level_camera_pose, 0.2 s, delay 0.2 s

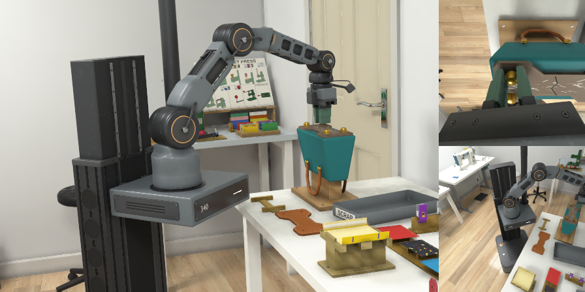R 318 300 2019, 1 100 0, 40 0 -92, 18. Base. Camera 543, -1 18 98, 100 6 0
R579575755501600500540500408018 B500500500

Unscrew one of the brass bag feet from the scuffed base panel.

R580574755501600500537500407033
